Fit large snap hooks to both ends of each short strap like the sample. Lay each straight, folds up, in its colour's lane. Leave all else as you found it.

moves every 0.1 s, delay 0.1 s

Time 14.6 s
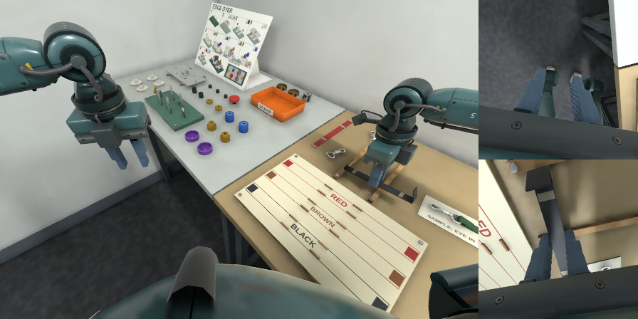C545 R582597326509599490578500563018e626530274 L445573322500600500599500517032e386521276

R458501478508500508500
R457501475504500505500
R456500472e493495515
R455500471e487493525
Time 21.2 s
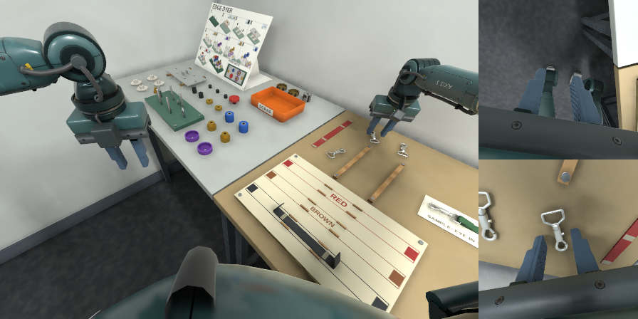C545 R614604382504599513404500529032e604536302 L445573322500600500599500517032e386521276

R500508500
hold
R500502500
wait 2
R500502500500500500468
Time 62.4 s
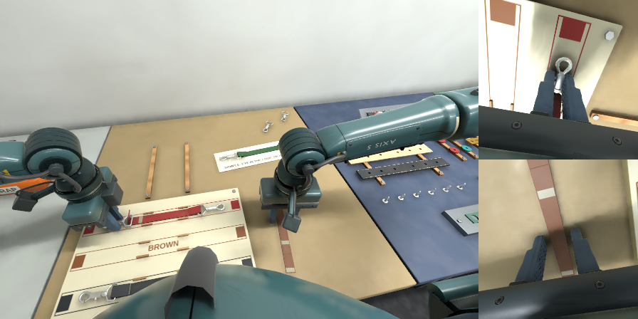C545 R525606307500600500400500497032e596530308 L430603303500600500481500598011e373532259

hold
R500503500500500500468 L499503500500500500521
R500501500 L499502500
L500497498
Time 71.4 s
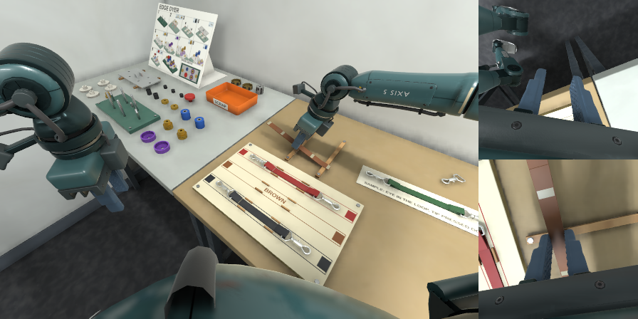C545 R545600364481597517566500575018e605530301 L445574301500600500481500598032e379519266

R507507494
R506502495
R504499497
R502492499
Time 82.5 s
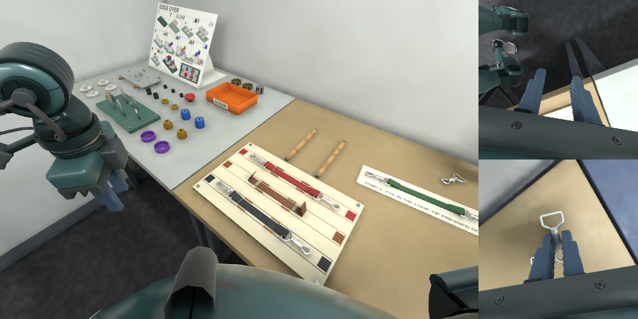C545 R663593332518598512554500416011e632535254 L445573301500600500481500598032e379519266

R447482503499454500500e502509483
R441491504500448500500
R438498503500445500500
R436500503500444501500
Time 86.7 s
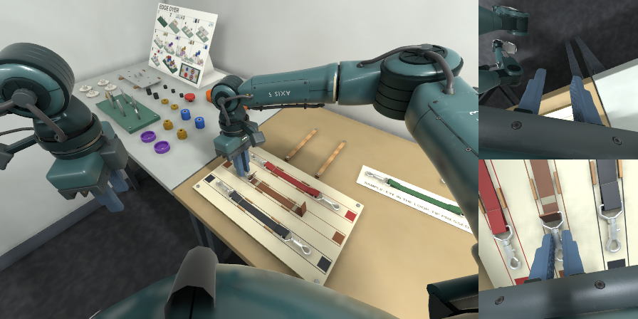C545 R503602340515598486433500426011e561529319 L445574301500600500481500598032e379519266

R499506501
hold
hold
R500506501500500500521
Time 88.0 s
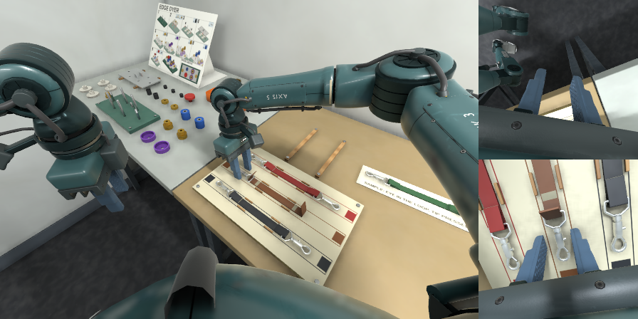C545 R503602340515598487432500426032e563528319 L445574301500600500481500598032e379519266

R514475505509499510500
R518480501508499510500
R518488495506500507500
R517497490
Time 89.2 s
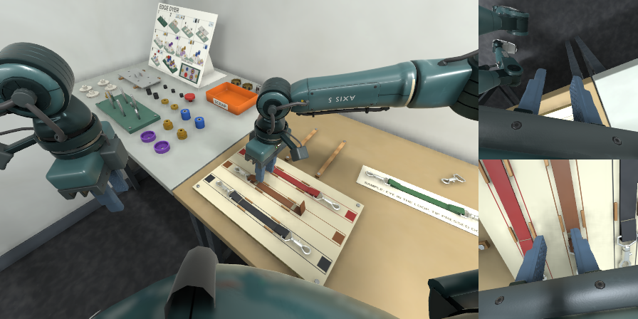C545 R517599334500600500433500426032e586526313 L445573301500600500481500598032e379519266

R500510501
R499508500
R499506500
hold
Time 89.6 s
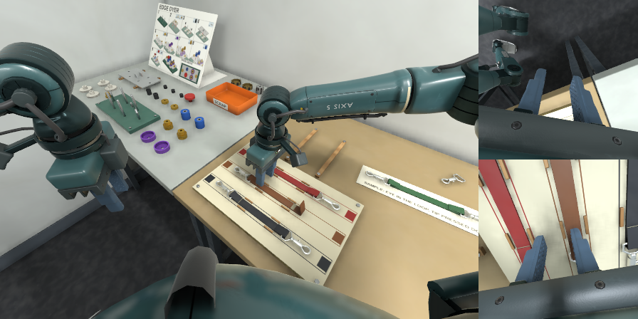C545 R517602335500600500433500426032e586527313 L445573301500600500481500598032e379519267

hold
R499500500
R500493500500501500500
R505482500500506500500
R512474500500514500500
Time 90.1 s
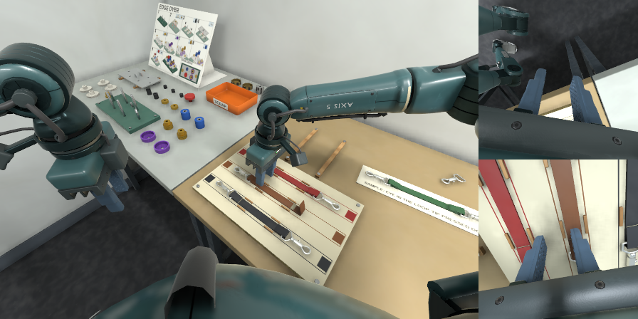C545 R517600334500600500432500427032e587525312 L445574301500600500481500598032e379519266

R524473501500527500500
R533478501500539500500
R542485501500548500500e533491478
R546492501500553500500
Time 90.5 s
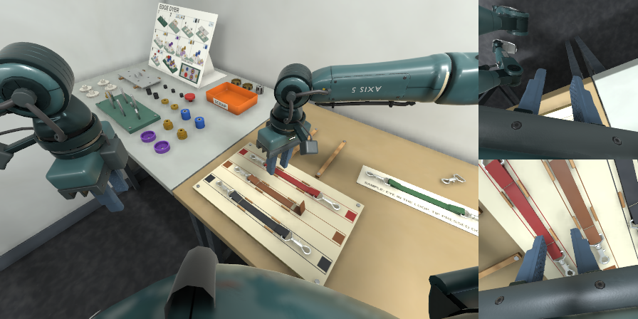C545 R528590335500600500407500462032e598521305 L445573301500600500481500598032e379519266

R547497501500556500500
R548500501500557500500
R548500501500556500500
R548500501499556500500e527504471
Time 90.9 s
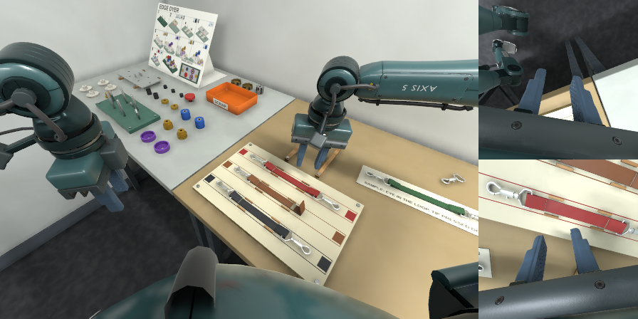C545 R548589335500600501408500540032e612523293 L445573301500600500481500598032e379519266

R547500501499556500500e524504471
R547500501500557500500e522507471
R547500501500556500500e519508472
R548500501500556500500e517507472
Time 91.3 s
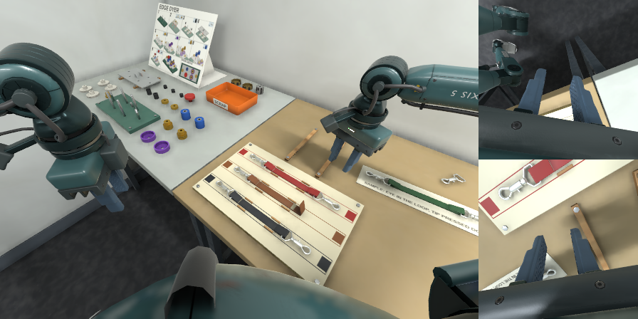C545 R568589335500600500466500594032e622526281 L445574301500600500481500598032e379519266

R548500501500556500500
R548500501500556499500
R547500501500556500500
R547500501500556500500
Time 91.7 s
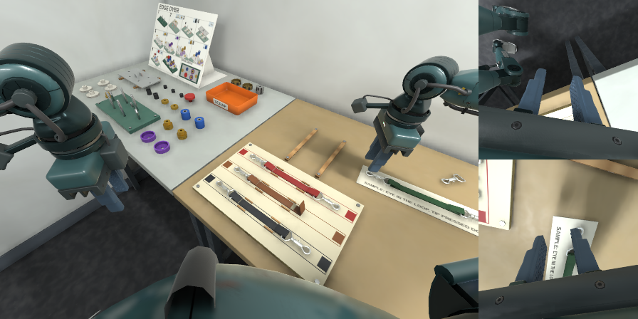C545 R588589335500600500544500590032e627529270 L445574301500600500481500598032e379519266

R548500501500556500500
R548500502500556500500
R547501501500556500500
R547500501500556500500
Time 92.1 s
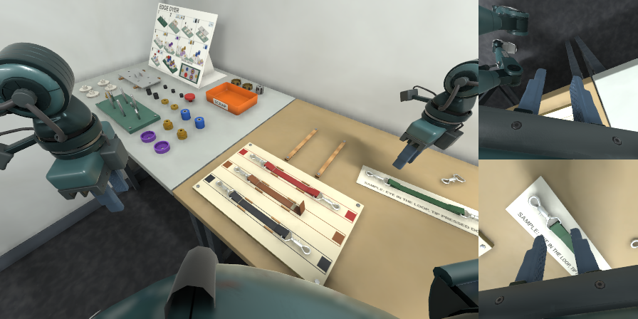C545 R608589336499600500596501529032e630532263 L445574301500600500481500598032e379519266

R547500501500556499500
R548501501500556500500
R547504501500556500500
R546509501500555500500
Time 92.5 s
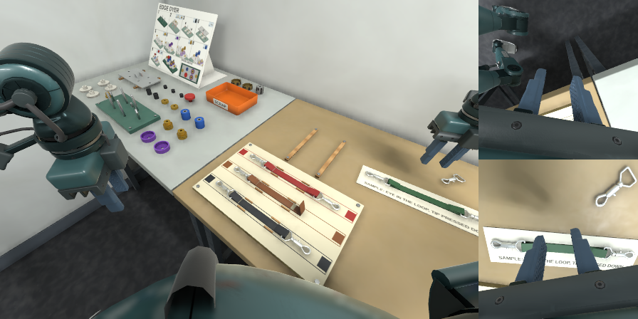C545 R627589336499600500587501451032e630533261 L445574301500600500481500598032e379519266

R542516501500550500500
R537522501500544500500
R527521501500533499500
R518516501500521499500
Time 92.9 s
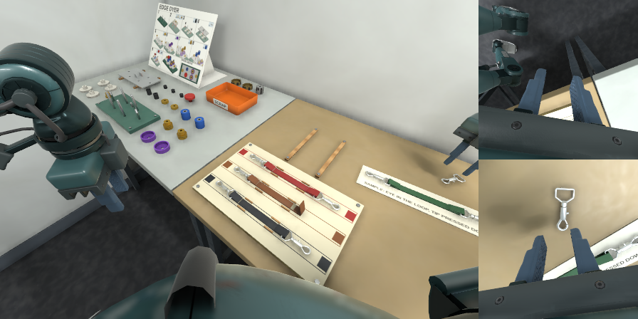C545 R644596336499600500536500407032e630533263 L445574301500600500481500598032e379519266

R508508500500510500500
R503503500500503500500
hold
R500500500
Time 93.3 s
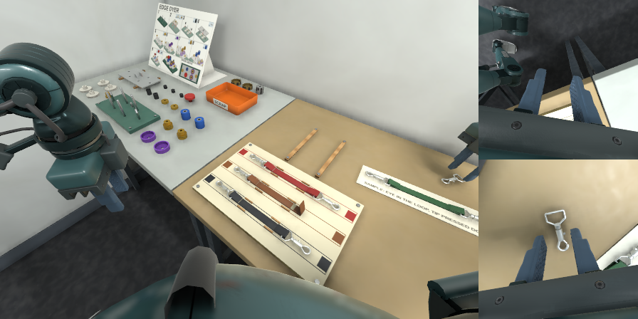C545 R648599336500600500523500403032e630533264 L445574301500600500481500598032e379519266

hold
hold
R498505499
R497510499
R497515498
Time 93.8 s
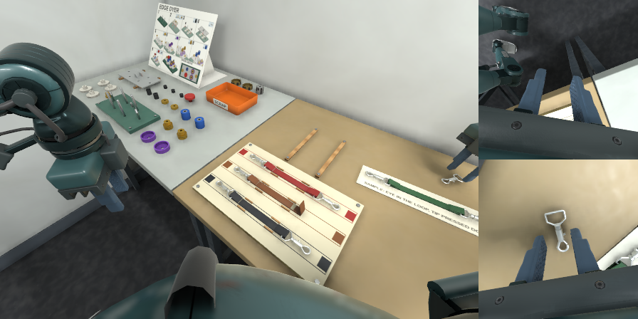C545 R647601336500600500523500403032e630533264 L445574301500600500481500598032e379519266

R498516499
R499513500
R500508501
hold
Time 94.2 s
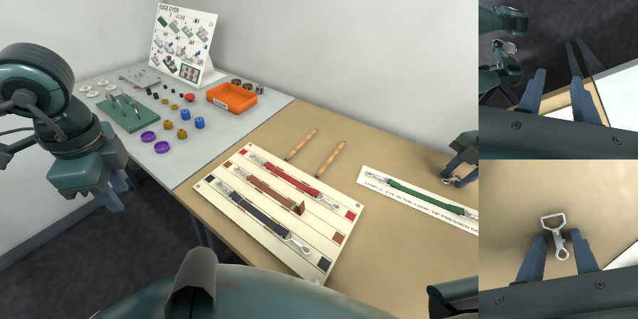C545 R646606336500600500523500403032e629534265 L445574301500600500481500598032e379519266

hold
hold
R500502499500500500468
hold
R500502500
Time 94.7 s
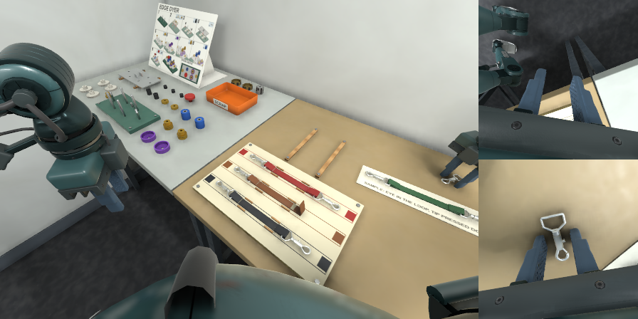C545 R646606335500600500523500403022e629534265 L445574301500600500481500598032e379519267

hold
hold
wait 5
R500499500
R500494500
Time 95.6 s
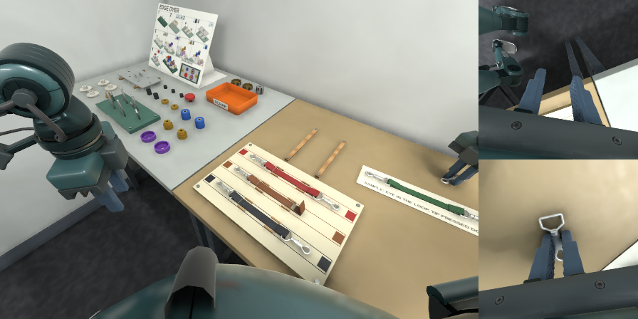C545 R646606335500600500523500403011e629534265 L445574301500600500481500598032e379519266

R498485499500499500500
R493474498500496500500
R484468496500491500500
R474467493500485500500
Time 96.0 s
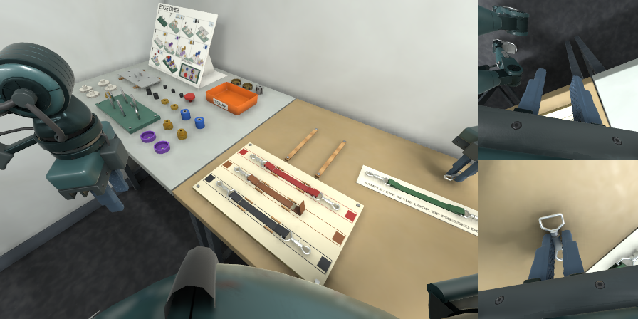C545 R644598335500600500527500404011e630533261 L445574301500600500481500598032e379519266

R462472490500478500500
R453481487500473500500
R446490485499469500500
R443496484499466500500
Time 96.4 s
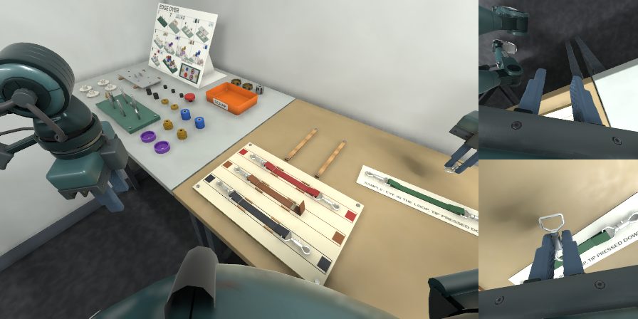C545 R628588331501600501557500418011e632534255 L445574301500600500481500598032e379519266

R441500484499465501500
R440501484499466501500
R440501484500466501500
R440501484500465501500
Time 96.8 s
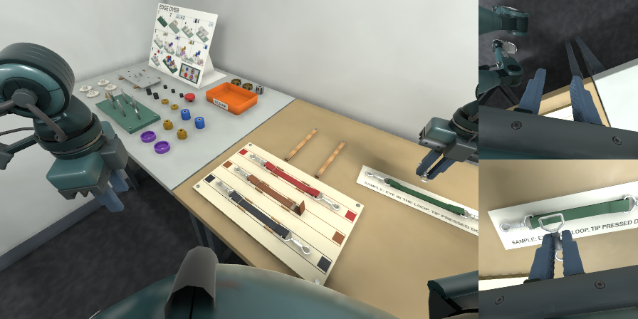C545 R603588324501600500589499454011e632533255 L445574301500600500481500598032e379519266

R440501484499465501500
R440501485499466500500
R441501485500466500500e491494530 Le501500500
R441500484500466501500
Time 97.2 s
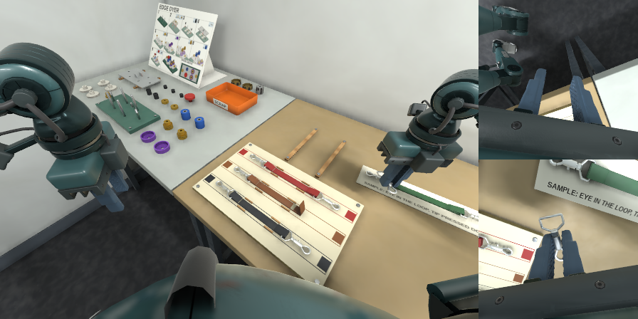C545 R579588318501600500600499503011e629532265 L445574301500600500481500598032e379519266

R441500484500466501500
R441503484499466500500
R445505485499467500500
R450507486500471501500e470494543
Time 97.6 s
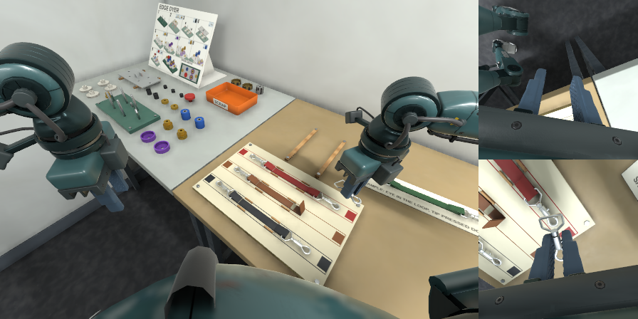C545 R554588311501600500587499550011e621529283 L445573301500600500481500598032e379519266

R459508489500477501500e474495535
R472508493500484501500
R484506496500491500500
R494502498500496500500
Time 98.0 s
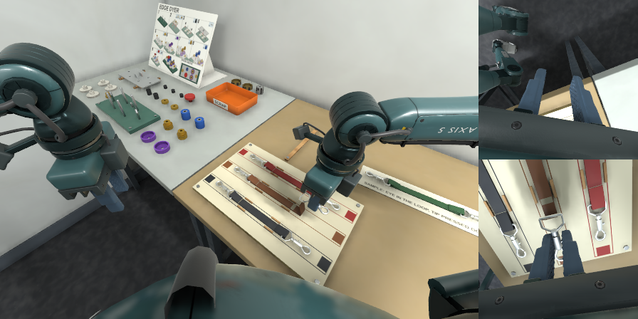C545 R539592307500600500568500574011e612528295 L445574301500600500481500598032e379519266

hold
hold
hold
R502502501500501500500
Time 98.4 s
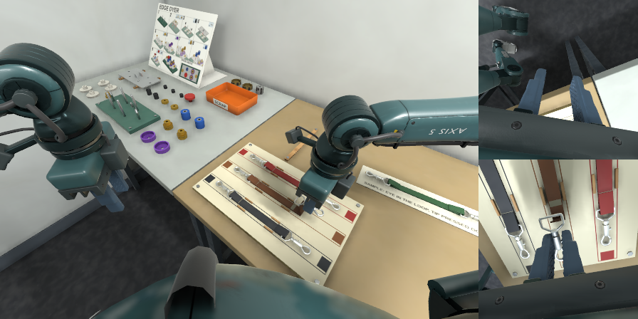C545 R538592307500600500566500575011e612528295 L445574301500600500481500598032e379519266

R504505500
R505508500500501500500
R504511499500501500500
R504513498
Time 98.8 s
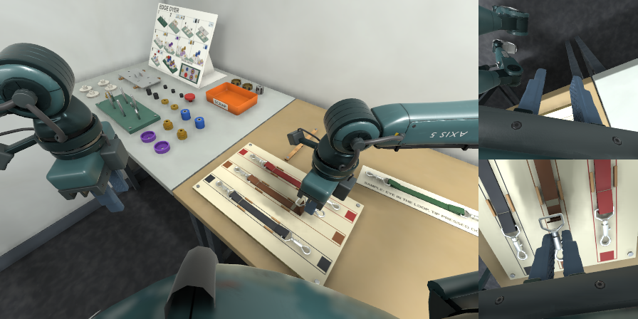C545 R540594307500600500567500574011e613530294 L445574301500600500481500598032e379519266

R504515497
R505516496
R505516496
R503512497
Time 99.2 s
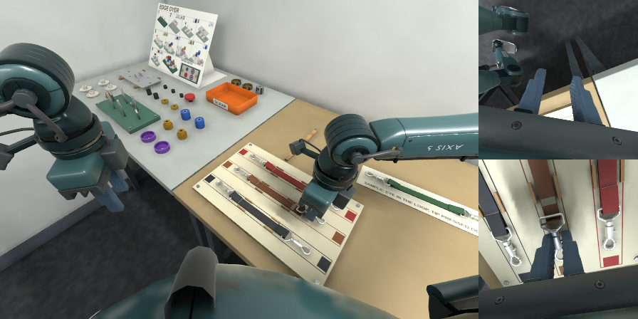C545 R542601306500600500567500574011e614533292 L445574301500600500481500598032e379519266

R501508499
hold
hold
hold
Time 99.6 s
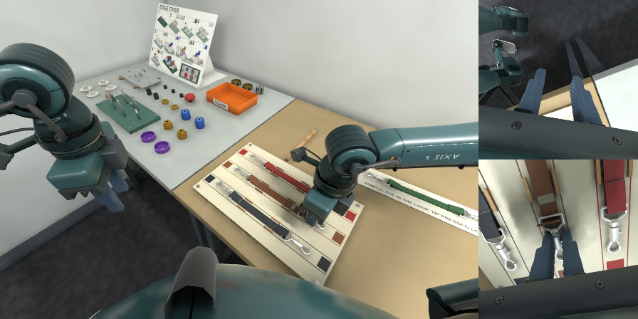C545 R542603305500600500567500574011e614533292 L445574301500600500481500598032e379519266

R501503500500500500521
hold
R500503499
hold
hold
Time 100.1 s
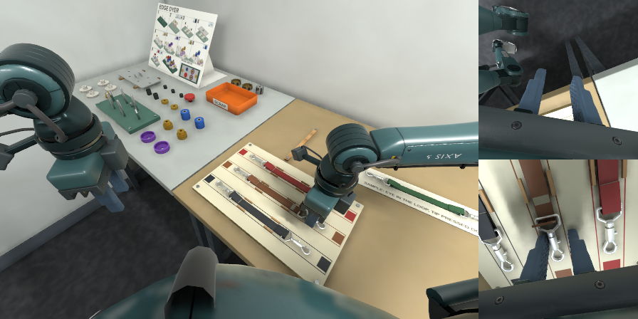C545 R543603306501600501567499574031e614533292 L445574301500600500481500598032e379519266

hold
R497499496
R496493496
R493484497
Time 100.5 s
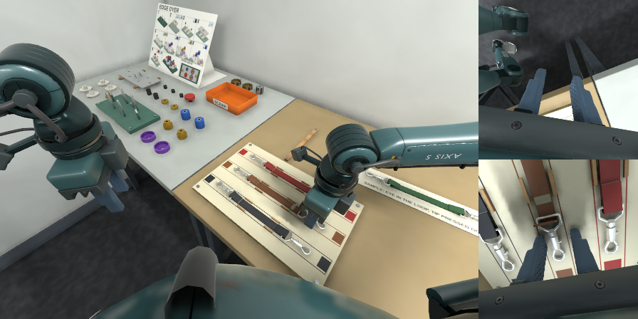C545 R542603305500600500567500574032e614533292 L445574301500600500481500598032e379519266

R488476495
R482477497e485486515
R479484504
R481495510
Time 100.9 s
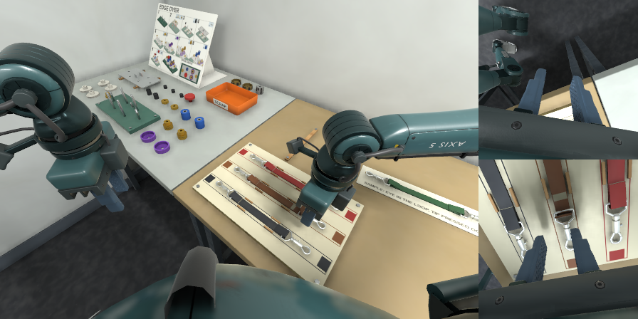C545 R536594304500600500567500574032e609529298 L445574301500600500481500598032e379519266

R484503512
R487508511
R490509510
R492511508
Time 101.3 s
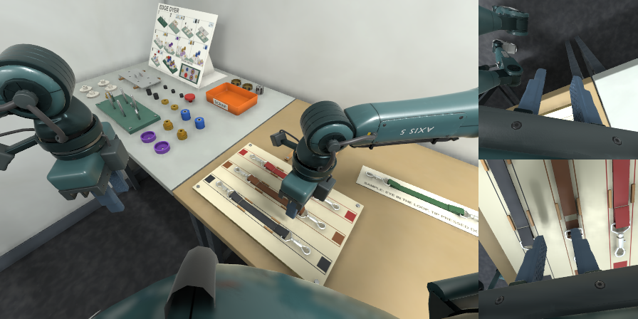C545 R530595309500600500567500574032e603529303 L445574301500600500481500598032e379519266

R494513506
R496514503
R499514501
R500512500
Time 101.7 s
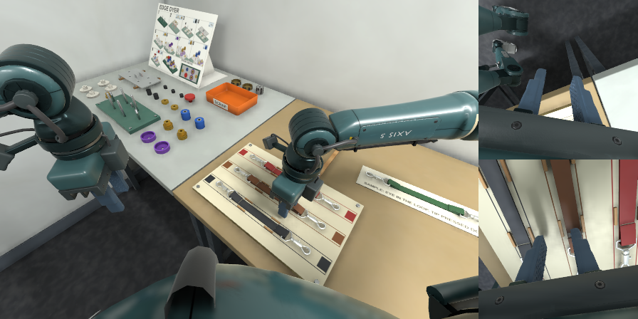C545 R528601311500600500567500574032e601532305 L445574301500600500481500598032e379519266

R500509500
R500508499
hold
hold
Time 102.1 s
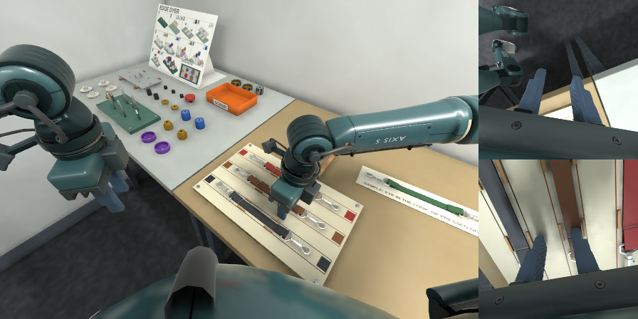C545 R528602311501600501567499574032e601533305 L445574301500600500481500598032e379519267

hold
R500503500
R501496499
R503484497
R506470494
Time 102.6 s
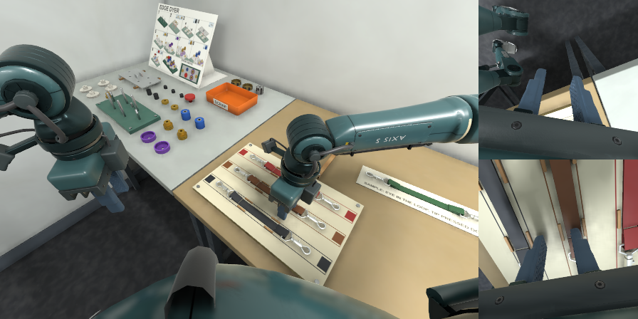C545 R528601310501600500567499574032e602531304 L445574301500600500481500598032e379519266

R512461489e517481486
R517457484e520479481
R521458482e522482477
R521463481
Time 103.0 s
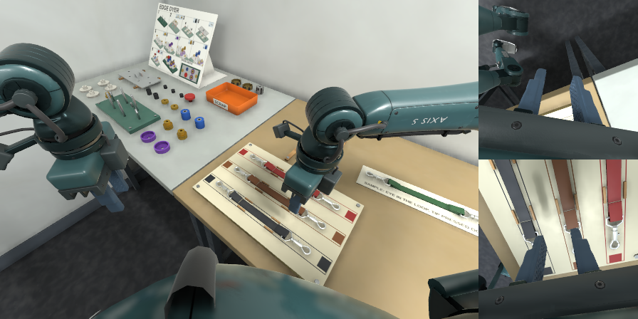C545 R534584306500600500567500574032e609523297 L445573301500600500481500598032e379519266

R517473485
R511482490
R506491495
hold
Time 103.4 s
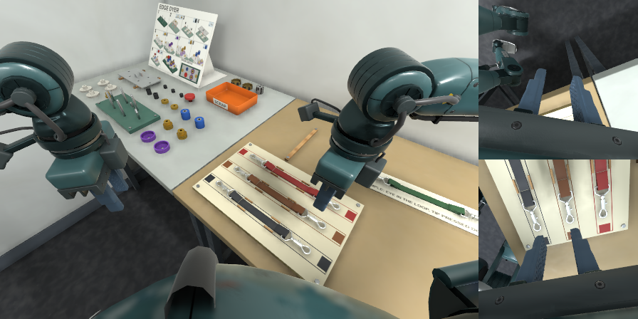C545 R540574300500600500567500574032e614521291 L445573301500600500481500598032e379519266

hold
hold
hold
hold
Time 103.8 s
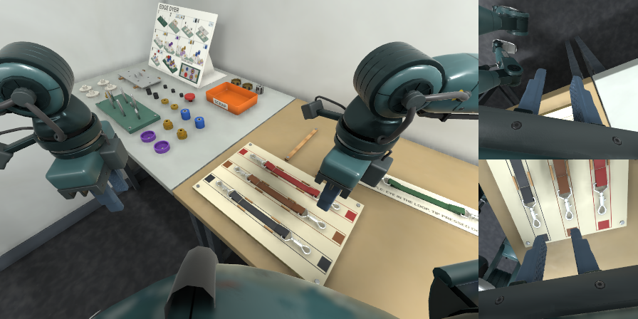C545 R540573300500600500567500574032e614521291 L445573301500600500481500598032e379519266

hold
hold
hold
hold
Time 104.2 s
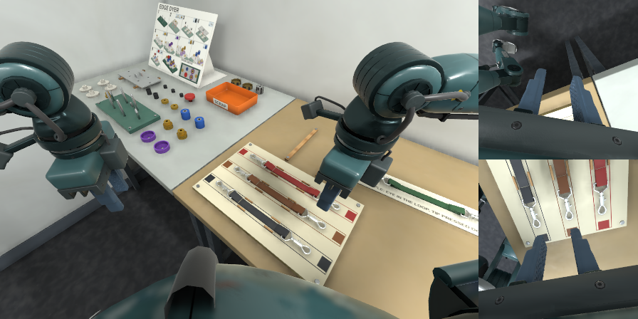C545 R540573300500600500567500574032e614521291 L445573301500600500481500598032e379519266

done
